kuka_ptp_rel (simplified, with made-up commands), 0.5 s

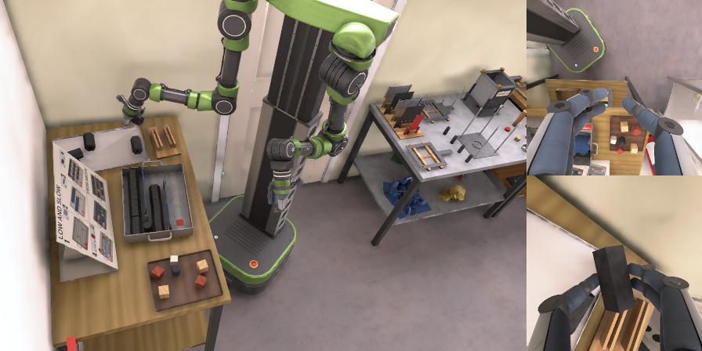R joints 56 -5 101 6 -71 112, 261 -592 118, -36 -37 -86, -92 0 39, 36, tips 0 -26 145, 12 26 147, -12 29 147. L joints -14 -21 140 -36 -97 -128, 340 221 263, 0 0 -100, 64 77 0, 21, tips 0 20 146, 12 -18 146, -12 -19 147. Torso joints 815. Base. Camera 1219 543 1484, -60 -27 -76, -56 81 16

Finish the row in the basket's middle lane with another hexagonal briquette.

R: PTP_REL {A1 7.57, A2 -4.62, A3 8.68, A4 12.09, A5 -14.27, A6 -35.34}
R: GRIP(21.6)
L: GRIP(20.5)
